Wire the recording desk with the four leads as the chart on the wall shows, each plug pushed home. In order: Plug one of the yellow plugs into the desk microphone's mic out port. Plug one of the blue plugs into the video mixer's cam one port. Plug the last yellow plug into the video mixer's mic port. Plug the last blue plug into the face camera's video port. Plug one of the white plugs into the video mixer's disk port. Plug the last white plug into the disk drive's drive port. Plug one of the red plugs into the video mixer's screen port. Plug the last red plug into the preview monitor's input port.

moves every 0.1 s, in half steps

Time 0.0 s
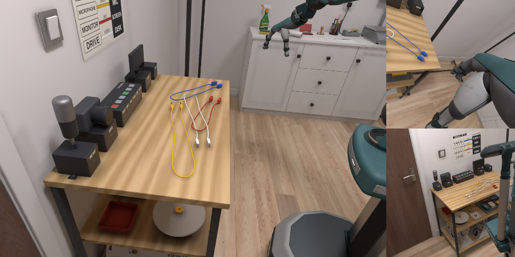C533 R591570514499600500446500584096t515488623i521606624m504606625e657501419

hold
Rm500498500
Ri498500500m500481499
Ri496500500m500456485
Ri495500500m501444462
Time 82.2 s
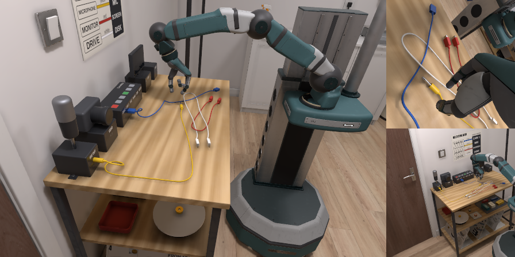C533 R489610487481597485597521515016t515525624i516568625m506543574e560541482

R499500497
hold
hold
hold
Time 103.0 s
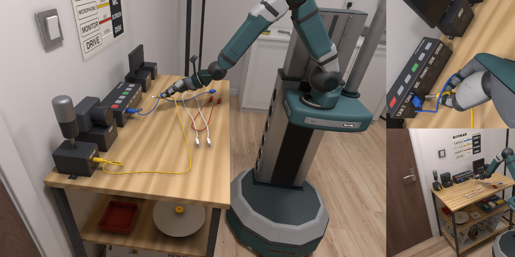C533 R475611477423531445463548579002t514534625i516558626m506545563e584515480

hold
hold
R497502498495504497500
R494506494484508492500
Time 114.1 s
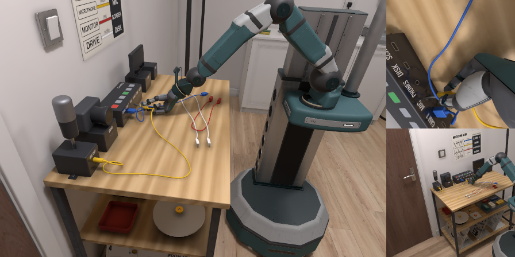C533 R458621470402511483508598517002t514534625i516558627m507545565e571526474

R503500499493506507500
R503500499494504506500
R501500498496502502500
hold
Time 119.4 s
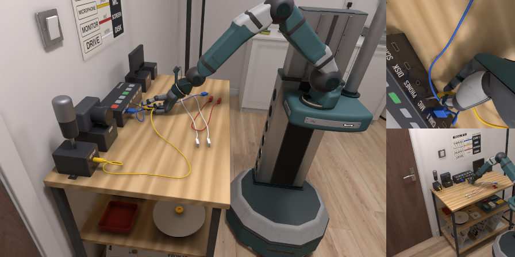C533 R458621470402511483508598517002t513534625i516557627m507545564e571526474

R503498499493506507500
R501500498494504506500
R500500500
R500500500499502502500
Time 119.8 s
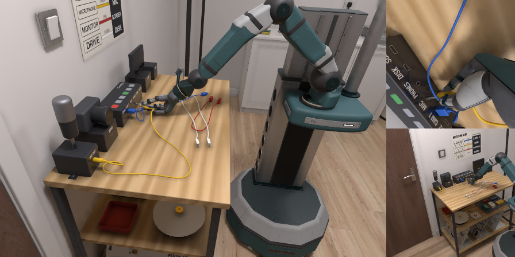C533 R458620470401506485505599512002t513534625i516557627m507545564e571526474

hold
hold
R500500500503498495500
R500500500507494493500
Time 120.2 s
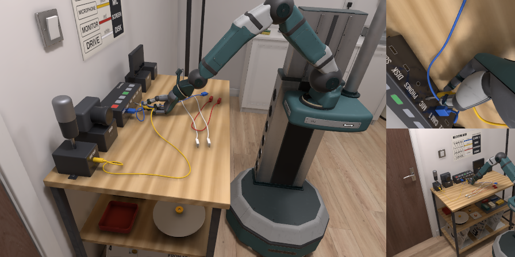C533 R458621470401508485506599513002t513534625i516557627m507545564e571526474

R500498500508494491500
R500498500507494490500
R500498500507494490500
R500500500508494491500
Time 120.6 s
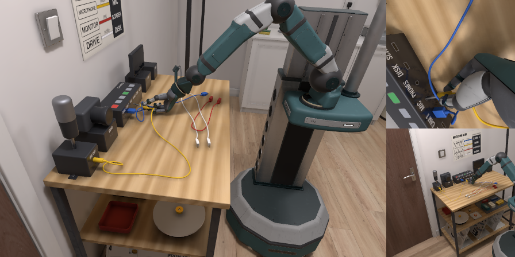C533 R458621470403515481511598519002t513534625i516557627m507545564e572526474

R500500500508492491500
R500500500507492490500
R499498502507494490500
R499500502507494490500
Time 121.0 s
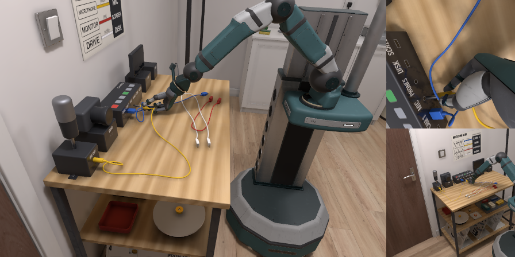C533 R459621470405523477517595525002t513534625i516557627m507545564e572525475

R500500500506494492500
R500500500504494493500
hold
hold
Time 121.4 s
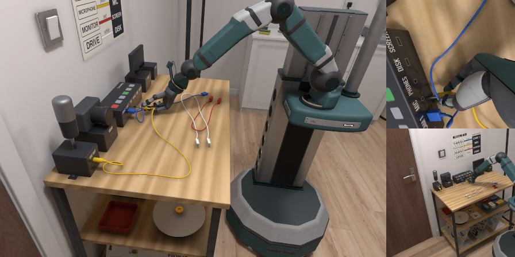C533 R459621470407528475521594529002t513534625i516557627m507545564e572526475

R496496502500500500500
R492492504
R492496502
R494504498
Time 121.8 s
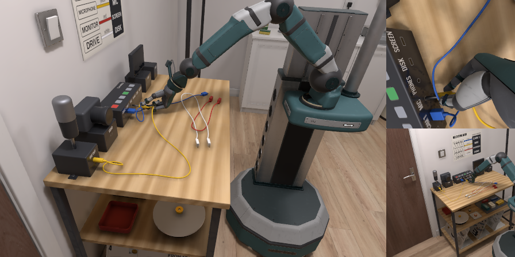C533 R457620471407528475521593529002t513534625i516557627m507545564e571526475

R495506497
R494504498
R493502500
R492500502
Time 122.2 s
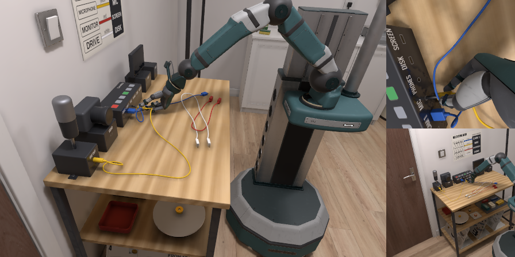C533 R456621470407528475521593529002t513534625i516557627m507545564e570527475

R489498502
R489498502
R492498502
Rt503512497m500500501
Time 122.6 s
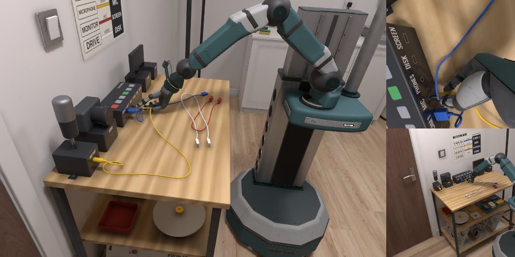C533 R454621471407528475521593529002t513535625i516557627m507545564e569528475

Rt503513497i502487496
Rt503514496i502486495m500500499
Rt503516495i502484494
R501500498t504518494i503482493
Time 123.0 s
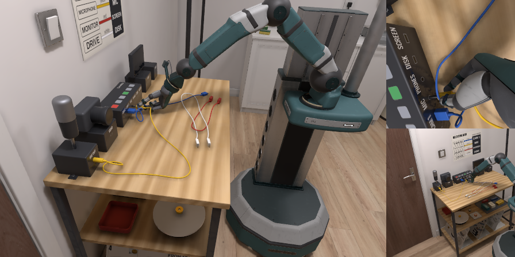C533 R454621471407528475521593529001t513535625i516557627m507545564e569528475

R508500498
R513500499t504516495i503484495m500500499
R516498498t503512497i502488497
R516500498t502511497i501489497m499500500
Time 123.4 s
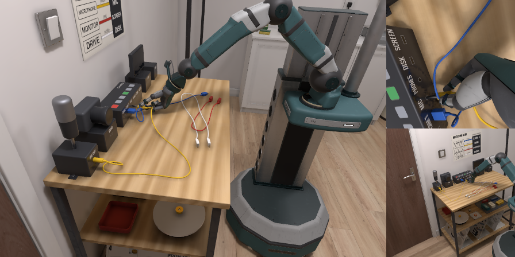C533 R457621470407528475521594529001t514535625i517557627m507545563e571527475

R511500498t502511497m500500501
R506500499m500500502
R503500499
hold
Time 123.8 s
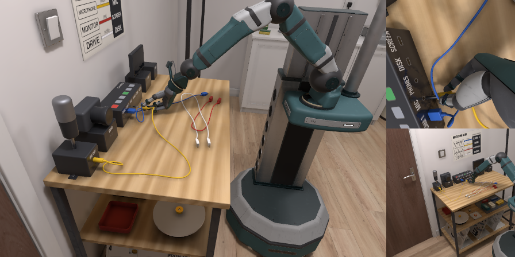C533 R458621470407528475521594529001t514535625i516558627m507545564e572526475

hold
R507498500501500491500
R516496498501500481500
R518496498501500477500
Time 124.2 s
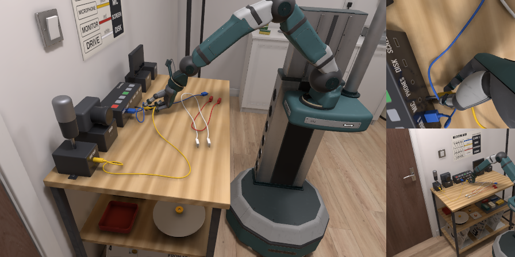C533 R461621470410536475529591529001t514535625i516558627m507545565e572525475

R519498496502498475500
R519498496502498475500
R521496497501500474500
R526498498501500474500
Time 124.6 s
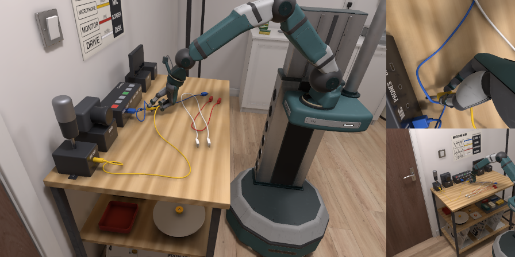C533 R465621469419552475545584530001t514535625i516558627m507545565e573525474

R531500497501500477500t502512497i502488496
R539500495501498481500t502514496i502486495
R544502496500498486500t502515496i502485495m500500499
R547502495501500488500t502512497i502489497
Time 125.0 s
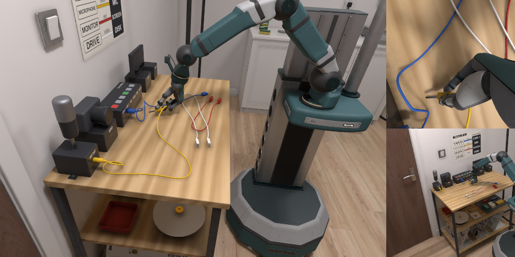C533 R474622469426563475555577531001t514535626i516557627m507545564e575523474

R547504495499500490500
R541502496501498491500m500500501
R533502498500498493500i502488496
R518500498
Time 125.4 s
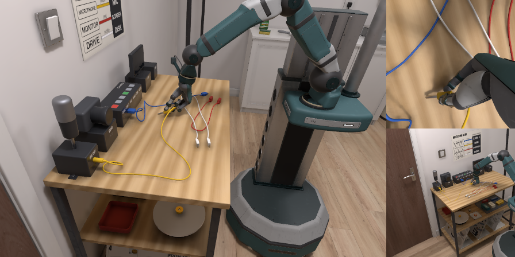C533 R482622468430567474559574532001t514535626i516558627m507545565e578520474

hold
hold
hold
R494482501501498506500
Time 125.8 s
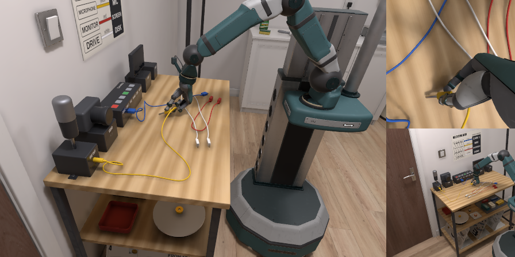C533 R482622468430566474559574532001t514535626i516558627m507545565e579519474

R489464502499494512500
R482452502502494516500
R473454501501494517500
R459464504502496516500
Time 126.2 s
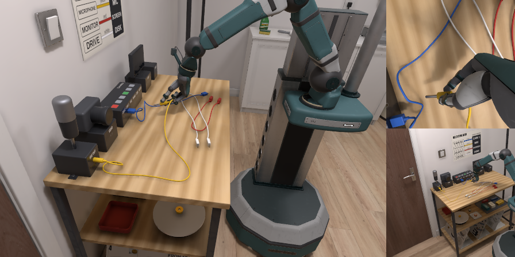C533 R477612468424558472549580535001t514535626i516558627m507545565e582517474

R451476505501498513500
R447490508501500510500
R447498508500500507500
R448502506501500506500
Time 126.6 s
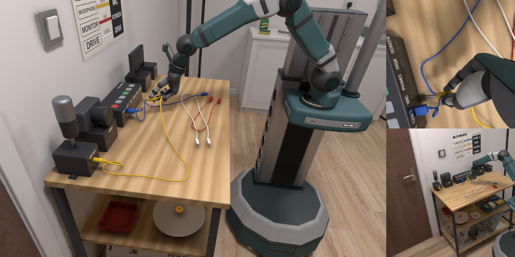C533 R466610470421554471543583535001t514535626i516558627m507545565e578520475

R451506505500500507500
R465514506499502512500
R481522504499502516500
R494524501499500519500t501513496i501487496
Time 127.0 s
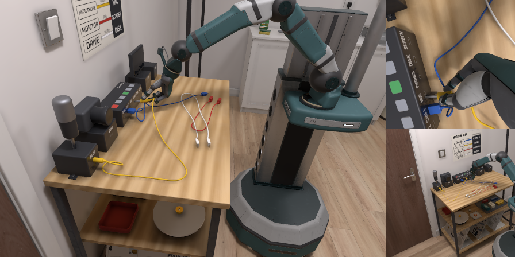C533 R459613470416546472536587535001t514535626i516558627m507545565e573525475

R502526501499500519500t501512497i501489497
R503528502499500519500
R502528501498500521500
R500526500499502519500i502487497
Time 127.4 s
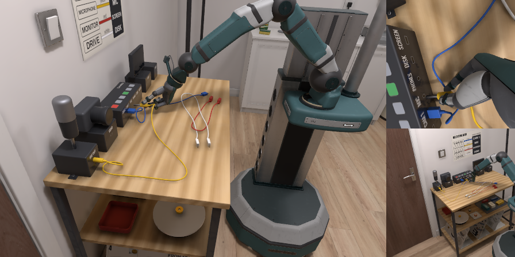C533 R459619470410534471523591534001t514535626i516558627m507545565e573524475

R502522501499502516500
R502514501
R500506500501500503500
R501500498
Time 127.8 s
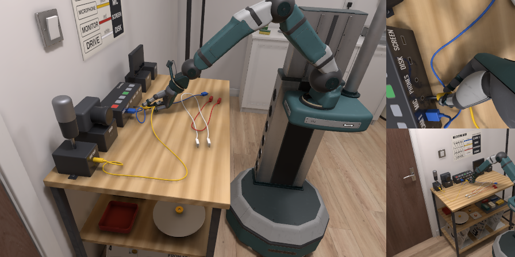C533 R459621471408528472518592534002t514534626i516556627m507545565e572525475

hold
hold
R500502500498504503500
R500502500496506507500
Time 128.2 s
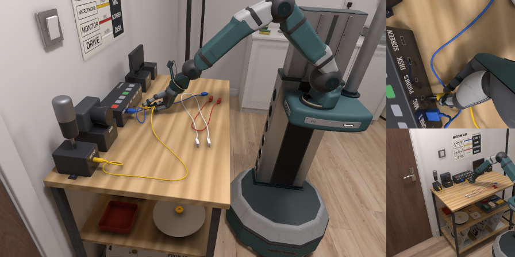C533 R459621471408527473517593532002t514534626i516556627m507545565e572525475

R501502498493506507500
R500500500494506506500
hold
hold
hold
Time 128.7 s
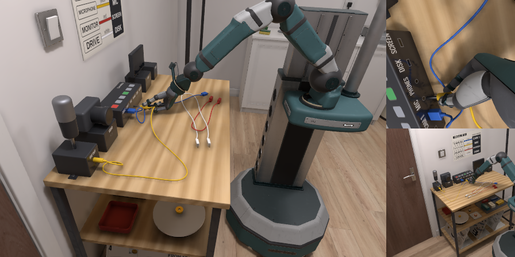C533 R459621471406523475515595529002t514534626i516556627m507545565e572525475

R497498501
R493496503
R492498502
R493502500
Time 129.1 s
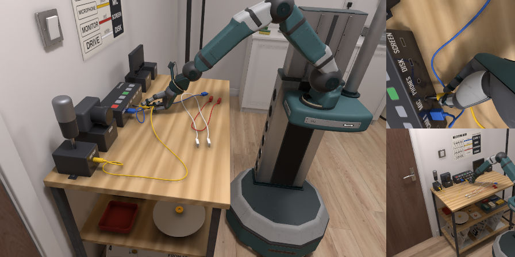C533 R458621471406523475515595529002t514534626i516556627m507545565e572526475

R494504498
R494504498
R493502500
R492500502
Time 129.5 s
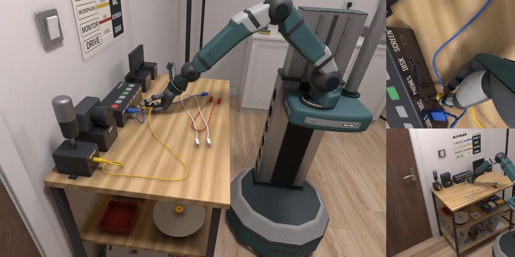C533 R456621471406523475515595529002t514534626i516556627m507545565e571527475

R489500502
R489500502
R492500502
R494498501499500502500t502515496i502488496
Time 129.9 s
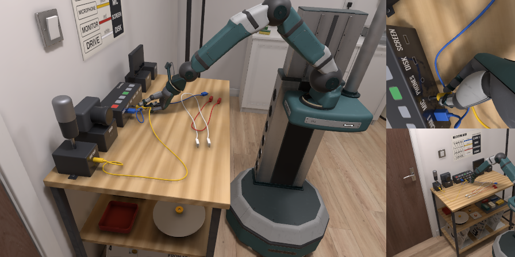C533 R455621471406523475515594529002t513534626i516556627m507545565e570528475

Rt503516496i502487496m500500499
Rt503518495i502485495
R497498501500500500500t503520494i502485495m500500498
Rt504522493i503483494
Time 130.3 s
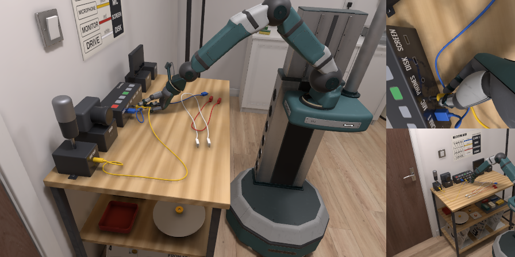C533 R455621471406523475515595529002t513533626i516554626m507545564e570528475

R493500500t504523493i503483494
R487502501
R484500502
R482500502
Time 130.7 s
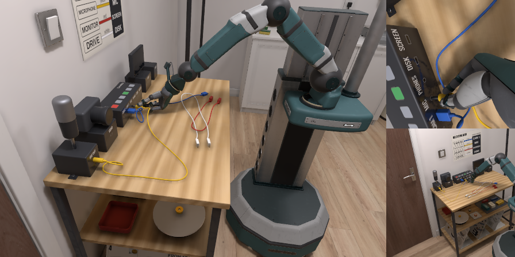C533 R454621471406523475515595529000t510534626i517553626m507545563e569528475

hold
hold
hold
Rt507524493i502484494
R491502499
